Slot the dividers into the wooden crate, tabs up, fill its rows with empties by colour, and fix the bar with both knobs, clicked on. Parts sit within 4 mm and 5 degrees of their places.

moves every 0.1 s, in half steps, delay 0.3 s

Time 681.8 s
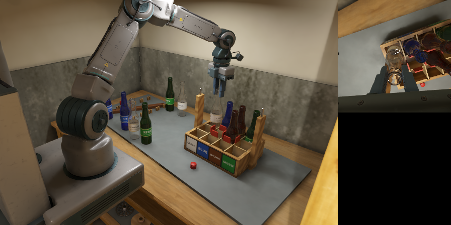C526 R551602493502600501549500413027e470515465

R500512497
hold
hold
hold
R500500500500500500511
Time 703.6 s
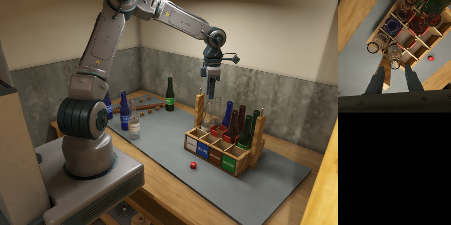C526 R539594482501600500499500400038e458508462

R368526523500488503500
R365528523501488501504
R364528522500488500500e441476443
R364528522499488501500
R365528523499488501500
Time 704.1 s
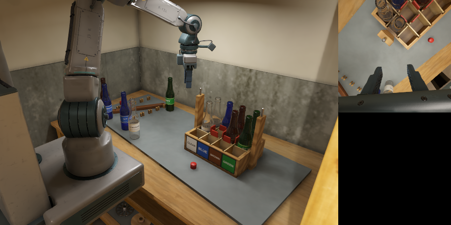C526 R513587487501600500508500400048e440497449

R368528523500488503500
R372528521500488503500
R382526519500488500500e471496476
R407520515500490500500
R437512510
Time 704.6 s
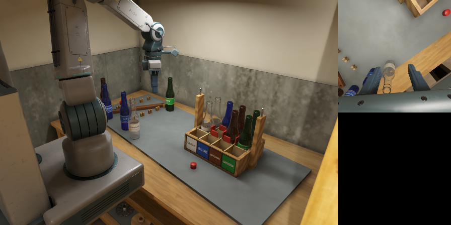C526 R479594492501600500518500402052e428492435

R469506504500498503500
hold
hold
hold
R501526501
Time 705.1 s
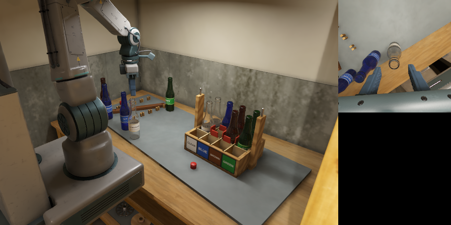C526 R458599495500600500525500403052e423491431

R503552503
R503566503
R501560501
R501542499
R501522499
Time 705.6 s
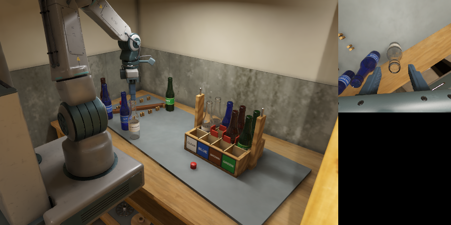C526 R458607496500600500525500403052e421494438

R500508500
hold
hold
R500500500500500500460
R500500500500500500460
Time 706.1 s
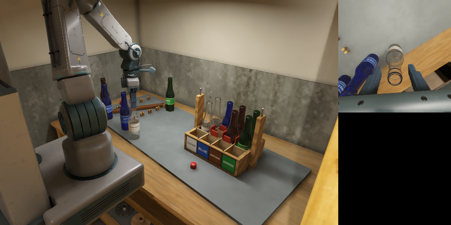C526 R458613496500600500525500403052e420496443

R500500500500500500460
R500500500500500500490
R500500500500500500490
R500500500500500500490
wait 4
R501474499
R504446498
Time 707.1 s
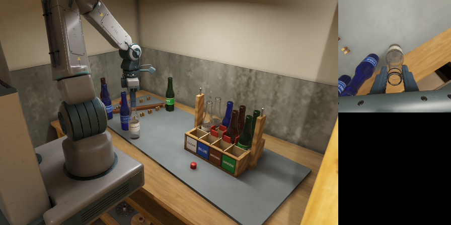C526 R458613496500600500525500403027e420496443

R517420494500498500500e519474441
R538412486500496500500e531474439
R571428476500492500500e542480451
R602450466500490500500e544488475
R621470459500488500500e538496500
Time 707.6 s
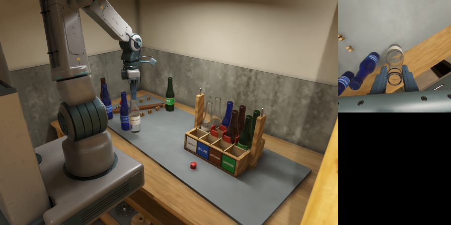C526 R460602495500600500526500403027e422493436

R627474459501486499500e533502514
R627478456500486497500
R627476456500486497500
R628476457499488499500
R626476458500488500500
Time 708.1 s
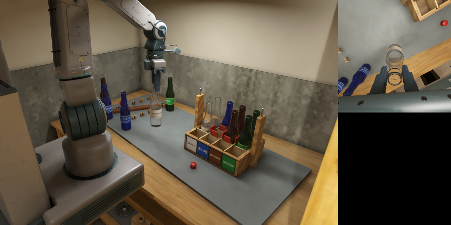C526 R488591486500600500536500407027e432490431

R620480458501486499500
R609480461501488499500
R585484469500490497500
R559488480499494499500
R528494490
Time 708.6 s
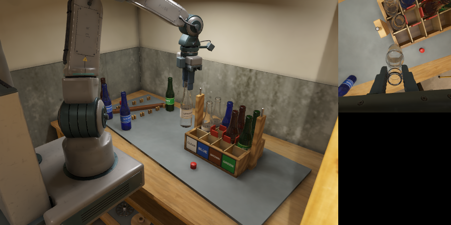C526 R519586475500600500546500411027e443494441

Re503504511
hold
hold
R499514501
R499528504503500500500
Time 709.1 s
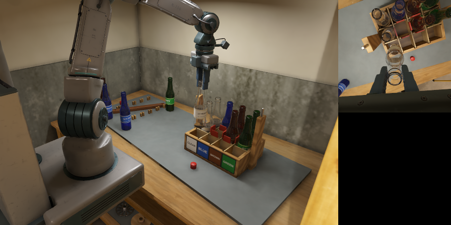C526 R530584471501600499549499413027e450496446

R499542504
R499550501
R499562499
R499570501
R500572500
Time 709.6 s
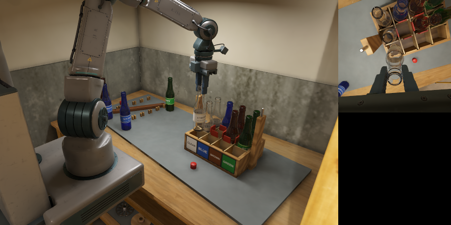C526 R529592472501600501549500413027e451498449

R500566500e516524533
R500550500
R500532500
R500514500
hold
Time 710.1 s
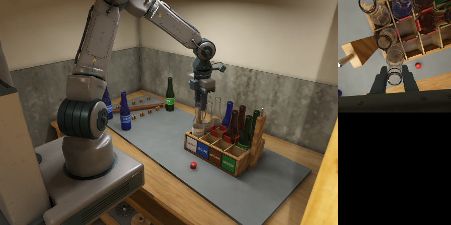C526 R529607472501600501549500413027e455502455

hold
hold
hold
R500500500500500500511
hold
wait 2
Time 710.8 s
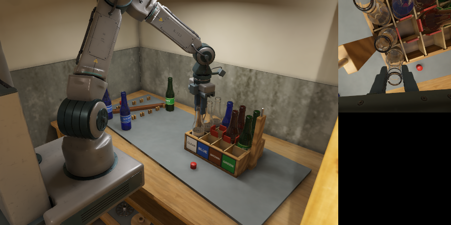C526 R529610472501600500549500413028e456504457

hold
hold
hold
hold
hold
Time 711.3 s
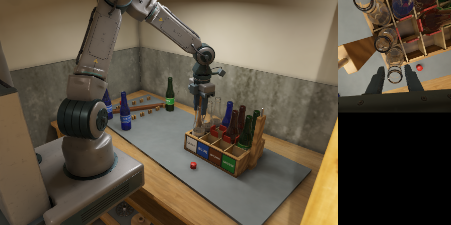C526 R529610472501600500549500413038e456504457

R500474500
R500446503
R495418514501496499500
R489406530501492499500
R480412560501486499500
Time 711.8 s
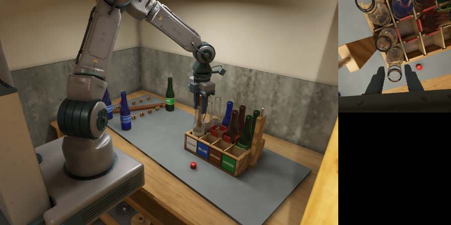C526 R529607473501600500549500413038e456503456

R474430588501480496504
R467460613501474496500e476510524
R463484626504470496505e481520539
R461508632504468496500e487528550
R461520632506470497505e491532551
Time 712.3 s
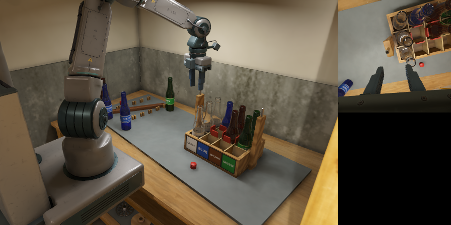C526 R525587487503600502559500419042e449498450

R460524629506470497500e494536554
R460524629507470495500e497540554
R460524629507470495500e498544555
R461526632507470495500
R461526632506468497500
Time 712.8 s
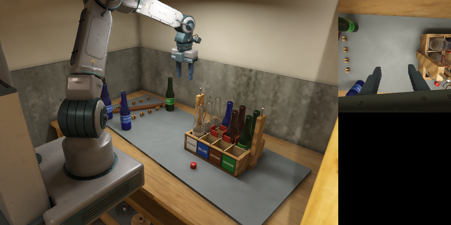C526 R515590520505600506578500438052e445505462

R460526629507470498500
R463522623507472498500
R467520610507474498500
R476516586506478497500
R484510559504486498500
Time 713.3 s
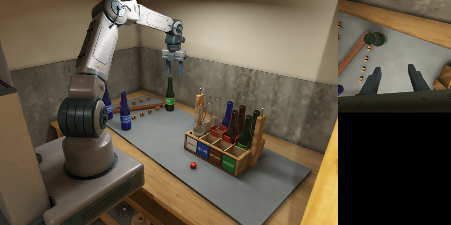C526 R503597556505599513593500463052e447522479

R493504529503494500500
hold
R500500500
hold
R500504500
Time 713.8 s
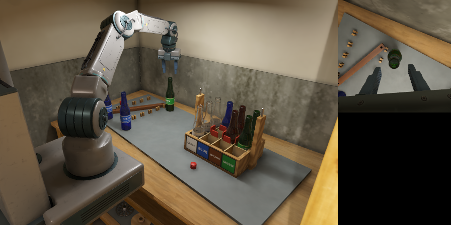C526 R499599569505599516596500473052e450531485

R499526504
R500552508e495524514
R502564510
R503560511
R503540506
R503522503
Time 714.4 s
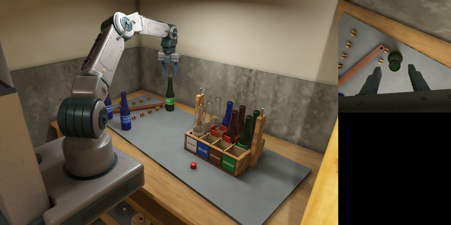C526 R499606570505599516596500473052e450535488

R499506501
hold
R500500500500500500460
R501500499500500500460
R501500499500500500462
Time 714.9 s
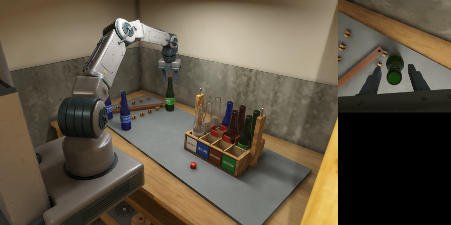C526 R499614572505599516596500473052e451538489

hold
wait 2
R500474500
R500446497
R502416480501502499500
R505408456500508500500
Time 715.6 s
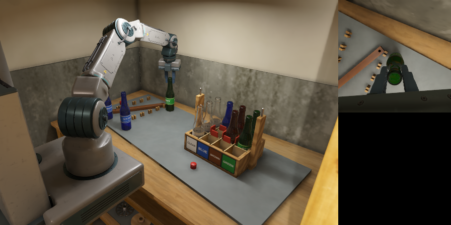C526 R499614572504598517596500473026e451538489

R512422422500516500500
R518448392500520500500e463412437
R520468369500524500500e461412427
R519472363500526500500e467418421
R518474362500526500500e474424419
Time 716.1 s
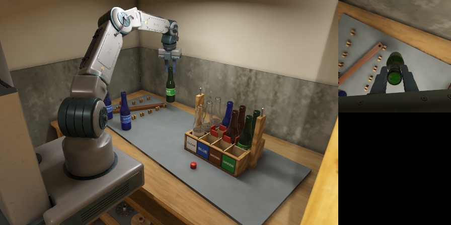C526 R501595561506598516594500466026e446521478

R518474362500526500500
R515474362499526501500
R514474361499526501500
R514474361497526500500
R511474361499526499500
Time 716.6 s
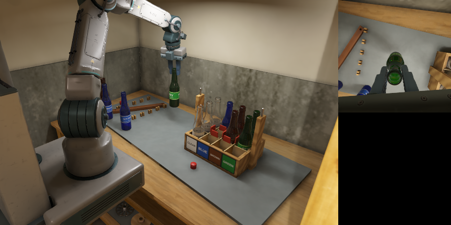C526 R505589530509598516586500448026e440505462

R512474362499526499500
R515474362500526500500
R521472362499526501500
R528474363499526501500
R548482370500526500500e545494368
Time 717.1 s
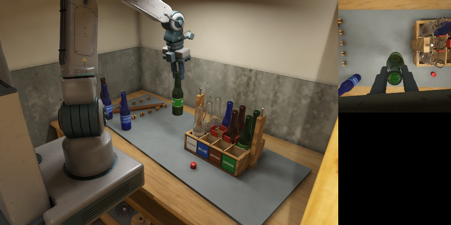C526 R509582491513598513570500429026e440489428

R564490382500526500500e530500417
R574500410499522499500e502500507
R576504437499520499500
R580506454499518499500
R592508459500520497500e504530674
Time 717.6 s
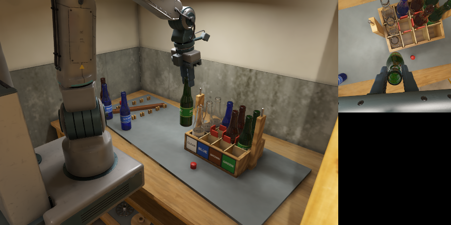C526 R519578459514598510553501415026e447487404

R606512456500520497500e545544652
R613514457499520499500e576548613
R614514458499522499500e595548576
R600512464499520499500e588544548
R574510473500514497500e568534530
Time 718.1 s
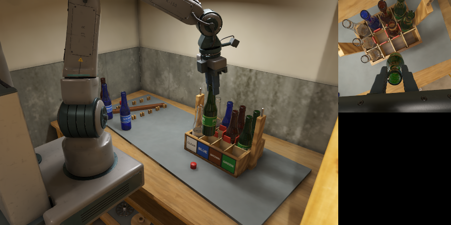C526 R539580448516598507540500408026e448492435

R545504484501508499500e539520514
hold
R504498498500502500500
hold
hold
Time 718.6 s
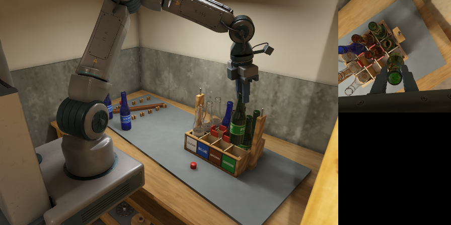C526 R561583440517598505526500404026e467502448

hold
R498514496
R498530496501500499500
R500544497
R500550497
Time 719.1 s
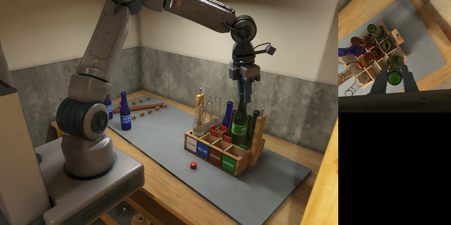C526 R562583440518598504526500403026e467502448

R500562500
R500572500
R500574500
R500568500e525522517
R499552499
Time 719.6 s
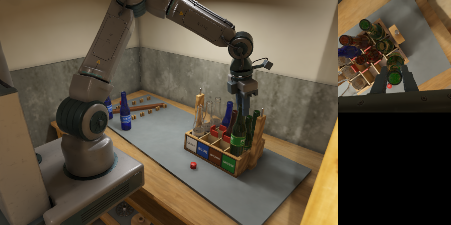C526 R562597440518598505526500403026e471504449

R500534500
R499516499
hold
hold
hold
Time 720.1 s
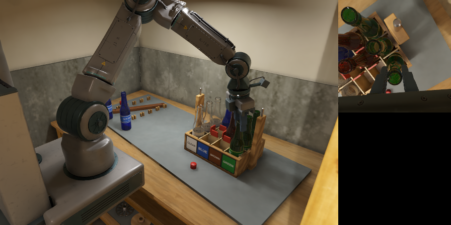C526 R562610440518598505526500403026e476509452

R500500500500500500500
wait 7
R500500500500500500511
hold
hold
hold
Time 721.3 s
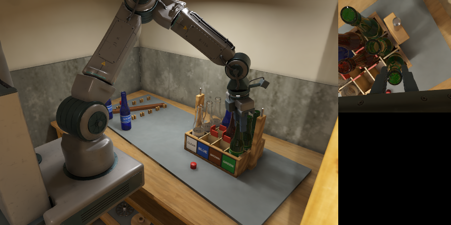C526 R562610440519598505526500403026e477509452

hold
R500476500
R499450501
R490420508500498500500
R475412515499498501500
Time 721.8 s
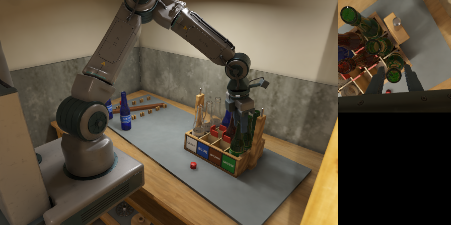C526 R562610440518598505526500403037e477509452

R449426535499496501500e429466489
R422454550499496504503e418468492
R401482564497494506500e413470491
R393500570497494506504e414474487
R389510574497494506500e419478485
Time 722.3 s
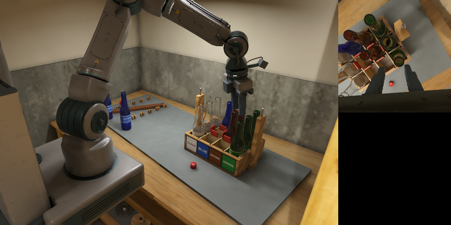C526 R557593443518598505527500404037e465502449

R387512573499492507503e423484484
R387510573499492507500
R387510573497492506504
R389510574497494506500
R389510574497494506500e437498491
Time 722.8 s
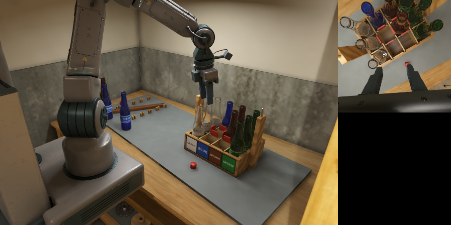C526 R527592462513599505533500406046e440495444

R387508573499492507500e438502497
R387508573499492507500
R387510573497492506500
R390510573497494506503
R389508574497492506500
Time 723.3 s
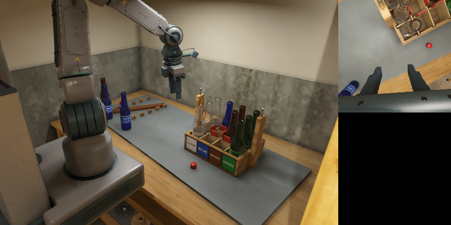C526 R499595481508600503539500408050e424494442

R387508573497492506500e447518511
R389508572497492506500e445522515
R390510573499494504500e450524516
R397508568500494506500e458524516
R406508561500494506500
